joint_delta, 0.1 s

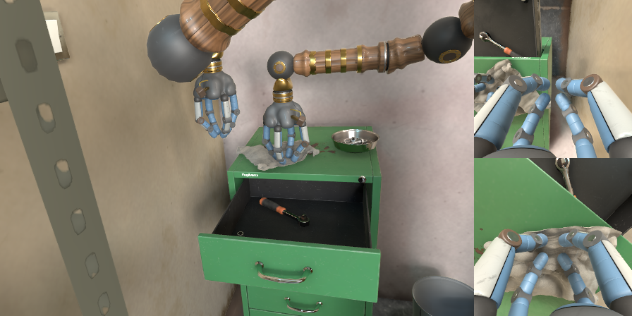R joints 1 48 -63 62 41 -89 11, 706 100 869, 0 0 -100, 76 65 0, 32, tips 0 -26 179, 26 1 179, -1 26 179, -26 0 179. L joints 41 59 -77 76 57 -94 -54, 778 285 975, -1 0 -100, -10 100 0, 21, tips 0 20 179, 20 0 179, 0 -20 179, -20 0 179. Torso joints 502. Camera -195 620 1297, 86 -34 -38, -40 -91 -10

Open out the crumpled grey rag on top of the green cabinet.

R506503486501508505420503t500498501i501500501m501501501r498501500 L500500500500500500500499t500501500i500500500m500500500r500500500
